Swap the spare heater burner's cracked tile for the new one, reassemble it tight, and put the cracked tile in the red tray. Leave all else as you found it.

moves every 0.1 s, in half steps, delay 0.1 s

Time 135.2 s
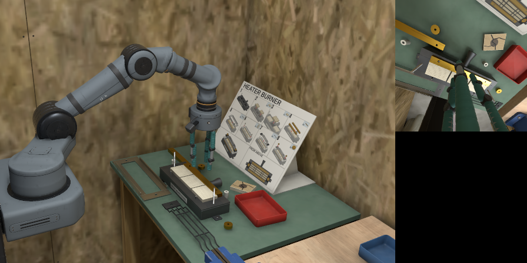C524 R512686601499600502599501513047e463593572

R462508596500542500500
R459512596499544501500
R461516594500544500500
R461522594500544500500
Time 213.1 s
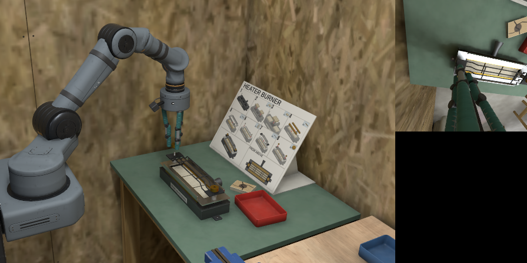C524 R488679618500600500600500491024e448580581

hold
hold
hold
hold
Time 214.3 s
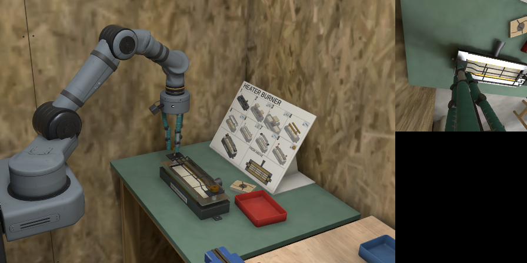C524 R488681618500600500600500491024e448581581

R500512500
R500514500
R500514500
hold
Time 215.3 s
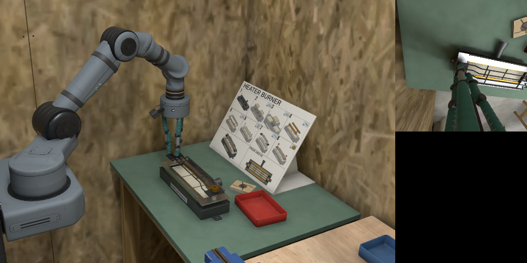C524 R488684618500600500600500491024e449582582

R501500501500608500500
R501500501501610501500
R503500503501608501500
R503500503501606501500
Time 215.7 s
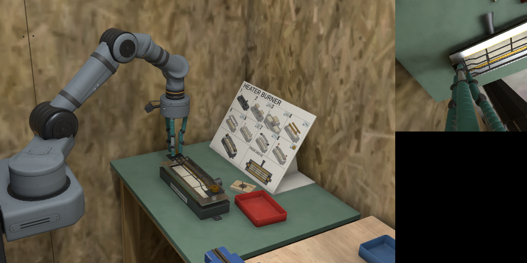C524 R488685618500600500568500426024e448584582

R504500501501608499500e493512501
R504500501500610500500
R504500501501608499500
R504500501501608499500
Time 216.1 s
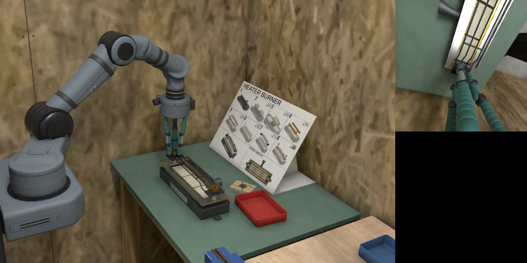C524 R488685618500600500494500400024e447586583

R503500500500608500500
R503500500500608500500e492516500
R503500500501608499500
R503500500501606499500
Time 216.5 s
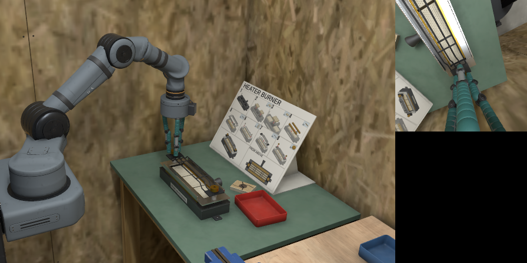C524 R488685618500600500423499436024e446588583

R503500500501610501500
R503500500500610500500
R503500500500610500500
R503500500500608500500
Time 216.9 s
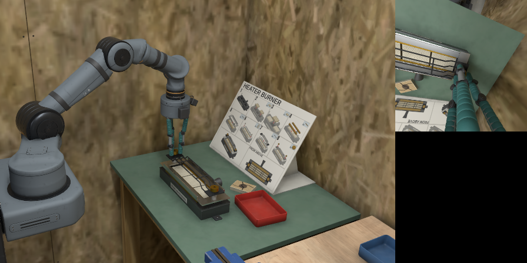C524 R488685618500600500401500511024e445590583

R503500500500608500500
R501500499500602500510e493516498
R501500499500568500500
R500500500500520500500
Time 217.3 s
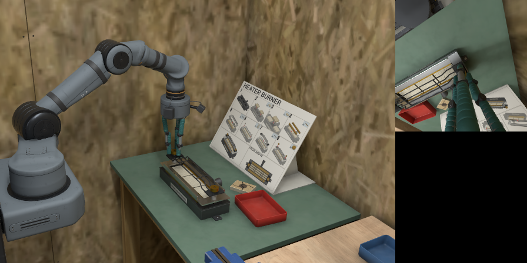C524 R488685618500600500438500579025e444593583

R499500501500458500500
R499500501500406500500
R500500500500382500500
R500502500500380500500
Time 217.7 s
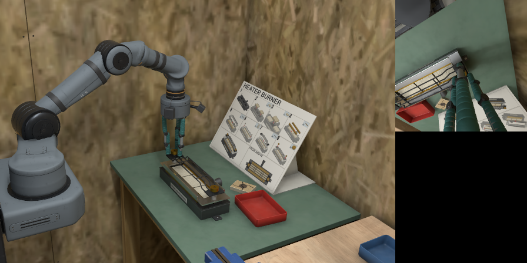C524 R488685618500600500422500563035e444592583

R500500500500380500500
R500500500500378500500
R500500500500378500500e501496499
R500500500500380500500
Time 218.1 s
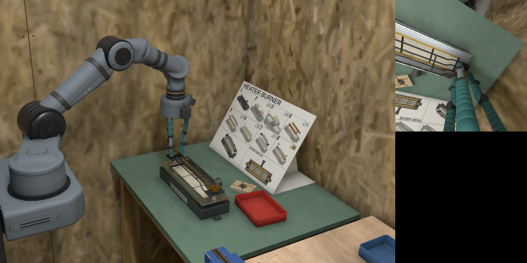C524 R488685618500600500402500478035e445589583

R499500501500380500500
R500500500500378500500
R501500499500380500500
R501500499500380500500
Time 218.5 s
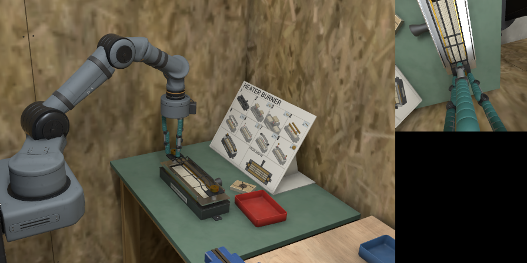C524 R488685618500600500457500410035e446588583

R500500500500380500500
R500500500500380500500
R500500500500382500500
R500500500500380500500e504494499
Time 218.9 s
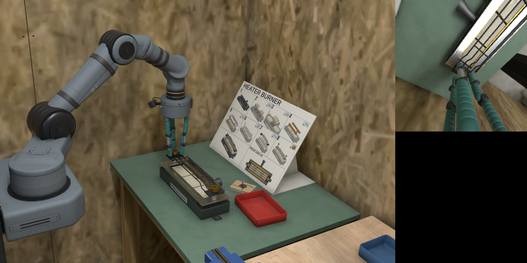C524 R488685618500600500543500410035e448585583

R500500500500380500500
R500500500500380500500
R500500500500382500500
R500500500500380500500
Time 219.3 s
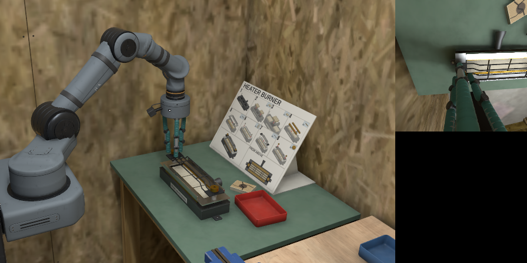C524 R488685618500600500598500478035e449583582

R500500500500380500500
R500500500500388500481
R500500500500428500500
R500500500500468500500e494502500
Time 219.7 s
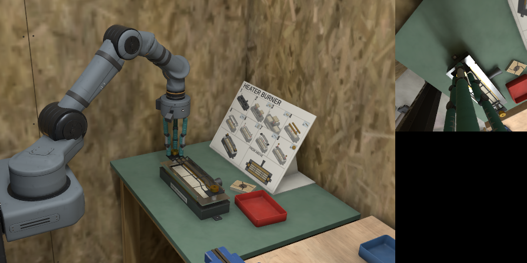C524 R488685618500600500580500560035e452581582

R500500500500492500500
hold
hold
hold
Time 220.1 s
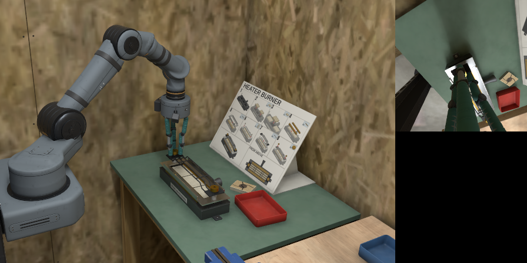C524 R488685618500600500570500572025e451581582

hold
R501500501500550500500
R501500501500600500500
R501498501500620500500
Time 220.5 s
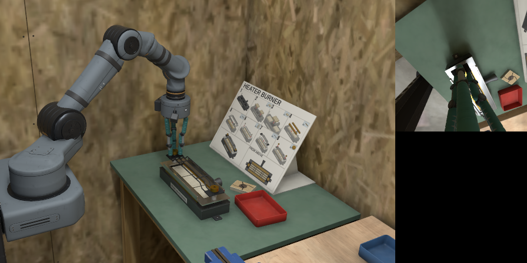C524 R488685618500600500579500561024e451581582

R501498501500622500500
R501498501500620500500
R501498501501620501500
R501498501501622501500
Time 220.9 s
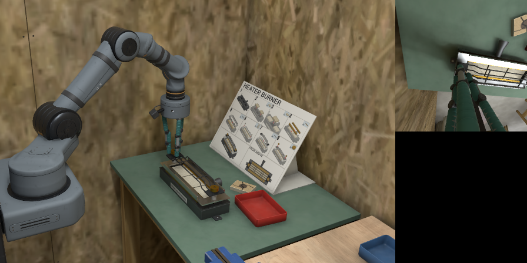C524 R488685618500600500597500477024e449583582

R501498501500622500500e491512503
R501498501500620500500
R501498501500620500500
R503498503501620499500
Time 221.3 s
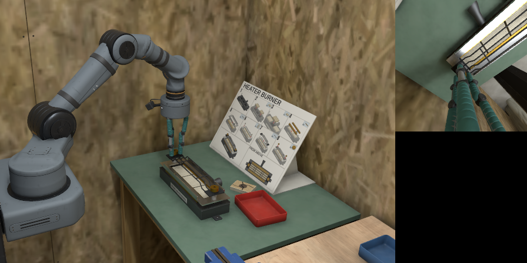C524 R488685618500600500542500409024e448585583

R503498503503620500500e490514498
R504498501503620500500
R504498501501620499500
R504498501500620500500
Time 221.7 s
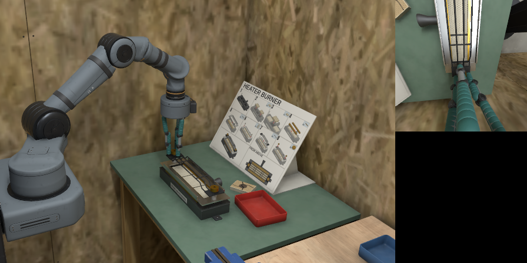C524 R488685618499600500455500411024e446588583

R504498501500620500500
R503498500501620499500
R503498500501620499500
R503498500500620500500e494516500
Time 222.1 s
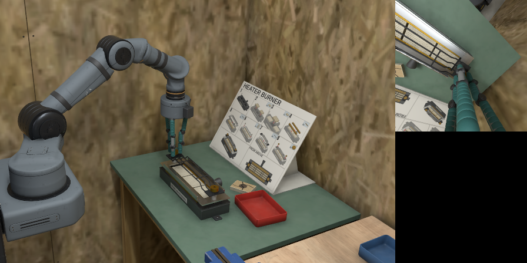C524 R488685618500600500402500479024e445589583

R503498500500620500500
R503498500500620500500
R503498500500612500510
R503498500500574500500
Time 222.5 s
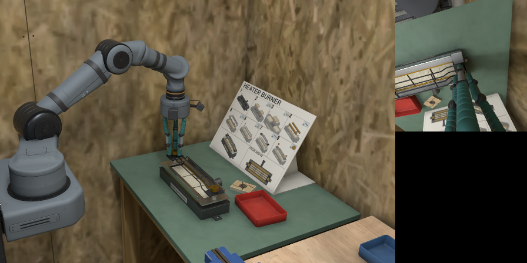C524 R488685618500600500423500563024e444592583

R503498500500524500500
R500500500500460500500
R497502500500406500500e500496500
R497500500500382500500
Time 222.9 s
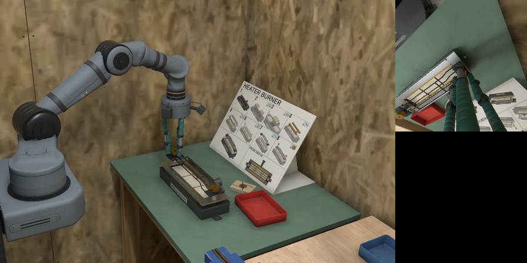C524 R489685618500600500437500578035e444593583

R499500499500380500500
R501502499500380500500
R500500500500380500500
R500500500500382500500
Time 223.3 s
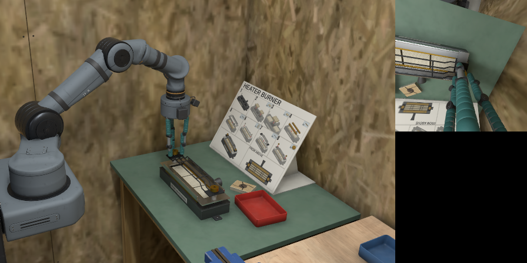C524 R488685618500600500400500500034e445590583

R500500500500382500500
R500500500500380500500e501496499
R500500500500378500500
R500500500501378499500
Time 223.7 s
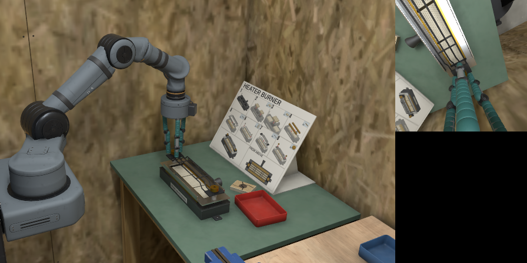C524 R488685618500600500437500422034e446588583

R500500500501380499500
R500500500500380500500
R500498500499380499500
R500500500499382499500
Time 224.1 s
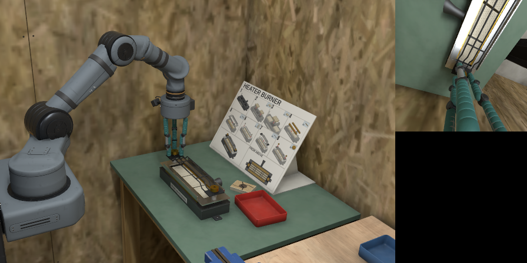C524 R488685618500600500523500403035e447586583

R500500500500380500500
R500500500499380501500
R501500499500380500500
R500500500500380500500e504496499
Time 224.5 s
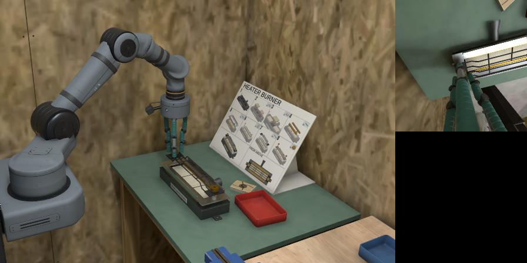C524 R488685618500600500590500457035e449583582

R500500500500380500500
R499500501499380499500
R500500500499388499481
R500500500500426500500
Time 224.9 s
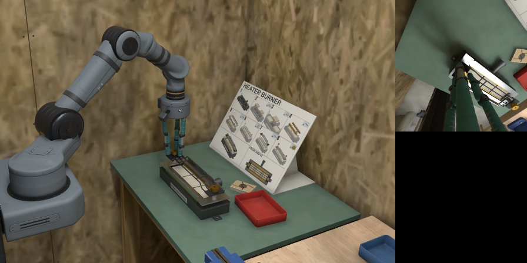C524 R488685618500600500590500543034e450582582

R500500500500470500500
R500500500500492500500
hold
hold
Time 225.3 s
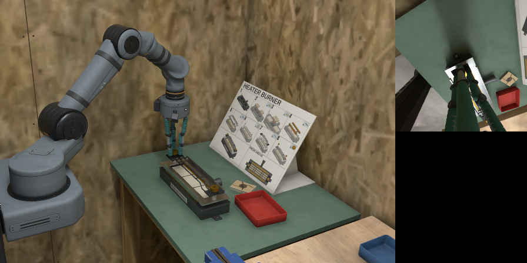C524 R488685618500600500570500572025e451581582

hold
hold
R503500500500550500500
R503500500500600500500
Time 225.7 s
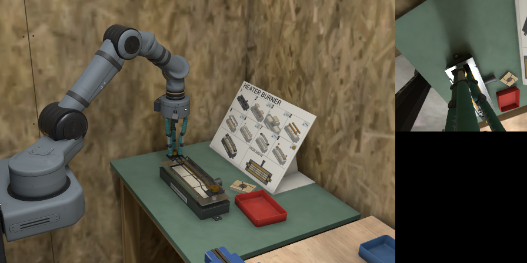C524 R488685618500600500570500571024e451581582

R503500500500620500500
R503500500501622501500e490512501
R503500500501622501500
R500500500500622500500
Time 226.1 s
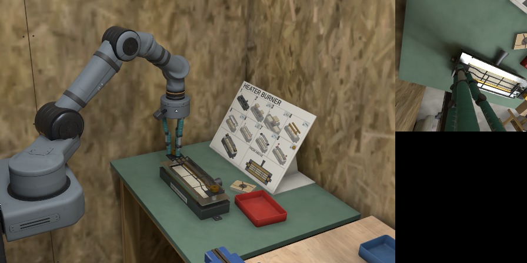C524 R488685618500600500600500499024e450583582

R501500501500620500500
R501500501500620500500
R501500501500622500500
R501500501501622501500
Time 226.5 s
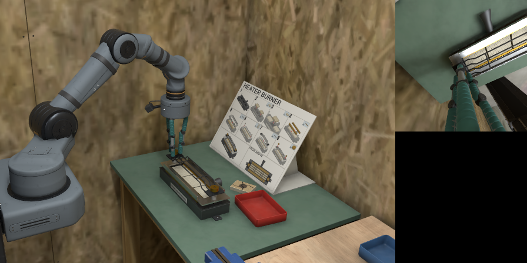C524 R488685618500600500562500421024e448585583

R501500501501620501500e490514498
R501500501500620500500
R501500501500620500500
R501500501500622500500
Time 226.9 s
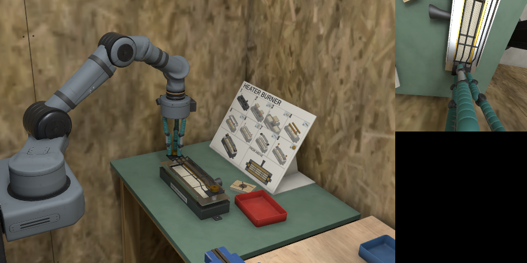C524 R488685618500600500477500403024e447587583

R501500501500620500500
R501500501500622500500
R503500503500620500500e490516498
R503500503500620500500
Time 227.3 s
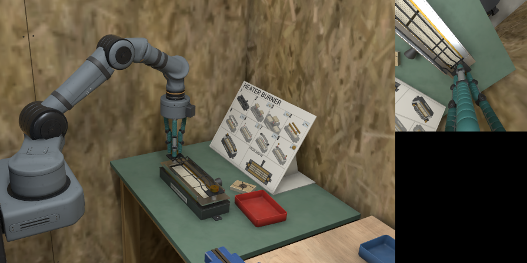C524 R488685618500600500409500458024e446589583

R504500501500620500500
R504500501500620500500
R504500501501622499500
R504500501501612499510
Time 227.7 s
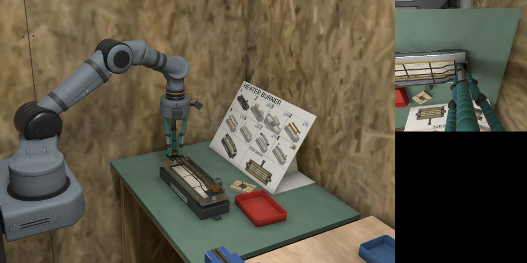C524 R488685618500600500411500545024e444592583

R503498500501574501500
R503500500500522500500
R500502500500458500500
R496500501500406500500e496496499
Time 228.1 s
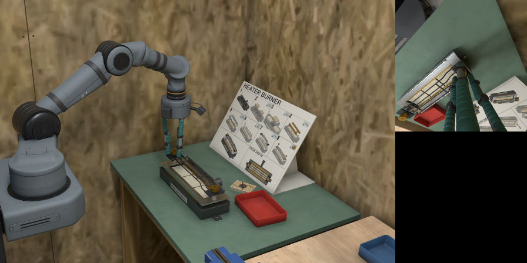C524 R489685618500600500447500584034e444593583

R499500501501384499500
R500500500500380500500
R501500499499380499500
R503500500500380500500
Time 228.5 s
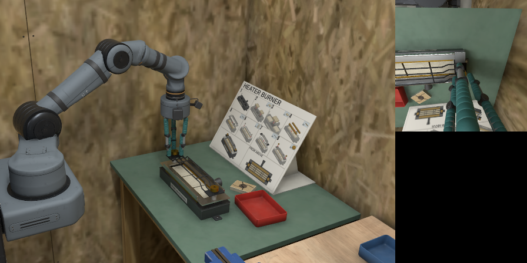C524 R488685618500600500403500523035e445592583

R500500500500378500500
R500500500500380500500
R499500501500380500500
R500500500500380500500e504492499
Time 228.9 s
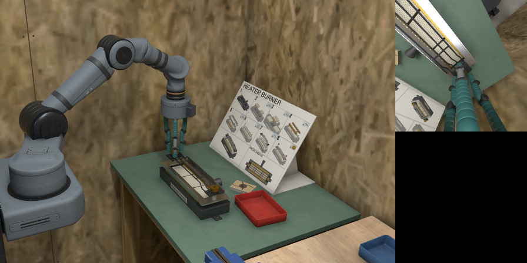C524 R488685618500600500422500438035e446588583

R500500500500380500500
R499500499500380500500
R500500497500382500500
R501500499500380500500
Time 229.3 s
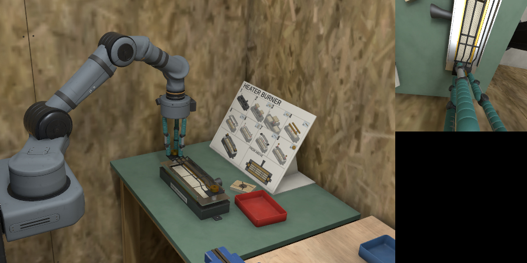C524 R488685618500600500500500400035e447586583

R500500500500380500500e506496500
R500500503500380500500
R499500501500380500500
R500500500500380500500
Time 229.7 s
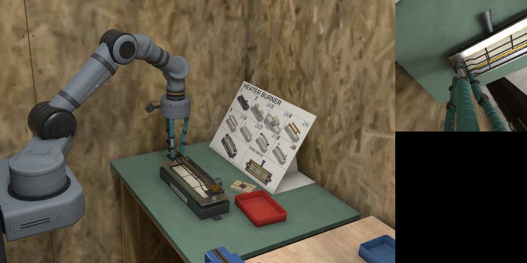C524 R488685618500600500578500437035e448584583

R501500499500380500500
R500500500500380500500
R500500500499378499500
R500500500499388499481
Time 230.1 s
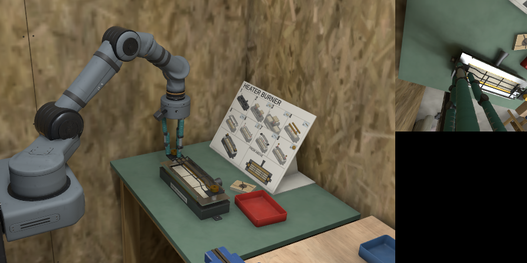C524 R488685618500600500597500523034e450582582

R500500500500428500500
R500500500500470500500e501502501
R501500501500492500500
hold
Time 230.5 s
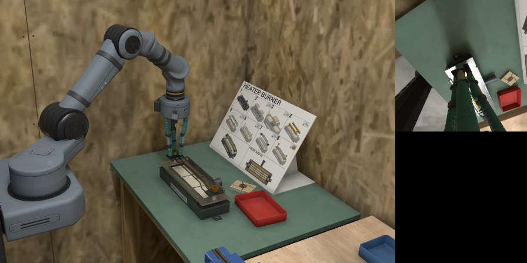C524 R488685618500600500570500571026e451581582

R503500500
hold
R503500500500508500500
R503498500500550500500
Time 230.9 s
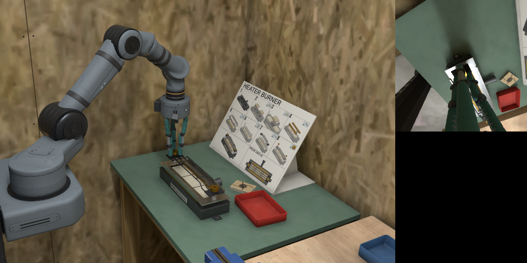C524 R488685618500600500570500571024e451581582

R503498500500596500500
R503498500500618500500
R503498500500622500500e487512501
R501498499500622500500
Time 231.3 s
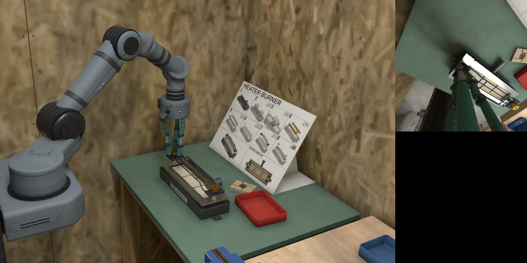C524 R488685618500600500598500522024e451582582

R501498499500620500500
R501498499500620500500
R501498501500620500500
R501498501500620500500
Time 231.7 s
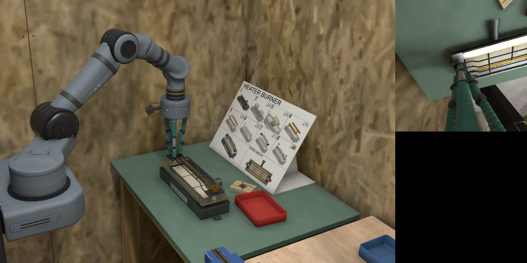C524 R488685618500600500577500437024e449584583

R501498501503620500500
R501498501503622500500e490512498
R501498501500620500500
R501498501500622500500
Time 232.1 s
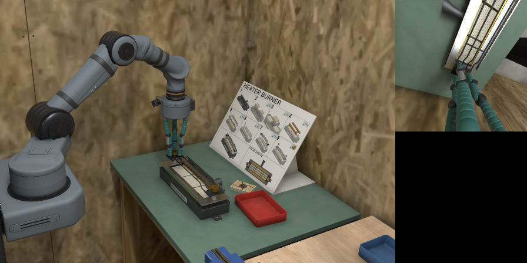C524 R488685618500600500499500400024e447586583

R501498501500622500500
R501498501500620500500
R501498501500618500500
R503498503500622500500e492516500
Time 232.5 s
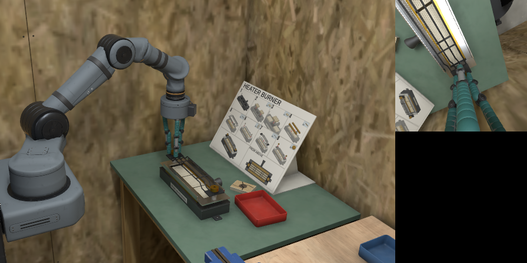C524 R488685618500600500421500439024e446589583

R503498503501622499500
R503498503501620499500
R504498501501618499500
R504498501501620499500
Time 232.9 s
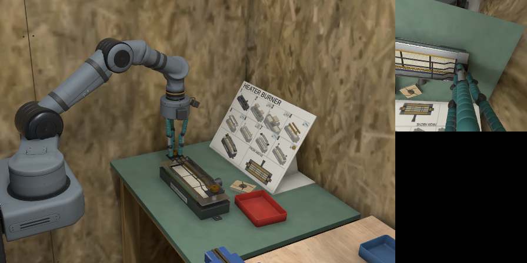C524 R488685618500600500403500524024e445591583

R504498501501614499510
R504498501501574499500
R501498501501524501500
R499500501500458500500e501500501
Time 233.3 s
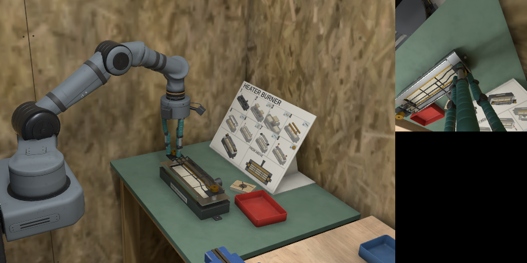C524 R489685618500600500446500584033e444593583

R500500500500406500500
R497500500500382500500
R500502500500380500500
R500500500501378499500
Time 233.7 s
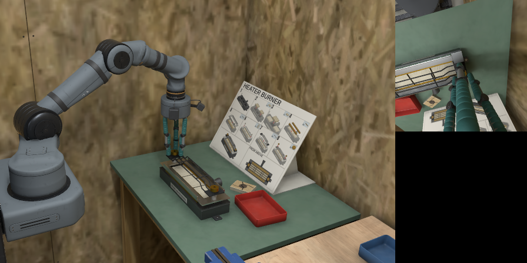C524 R488685618500600500410500544035e445592583

R500500500500382500500e501494499
R500500500499380499500
R499500501499380499500
R500500500500380500500
